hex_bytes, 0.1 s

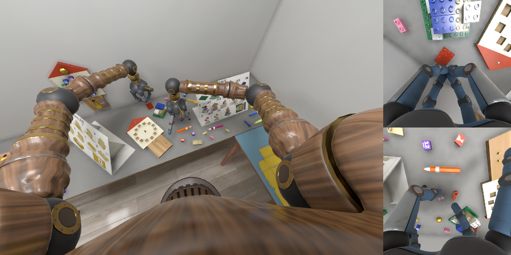R -95 754 512, 0 100 0, -95 0 32, 39, tips 0 -30 178, 146 0 158, 0 29 179, -146 0 158. L -366 770 683, 0 100 -1, 39 -1 -92, 7, tips 0 14 179, 11 0 178, 0 -13 178, -11 1 178. Base. Camera 857, 0 87 49, 100 0 0

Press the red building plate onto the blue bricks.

7FE7FC800800800800CBD8008008008008008008008008008008008008167ED84F800800800F468007DE804800800800800800800800800800800800800
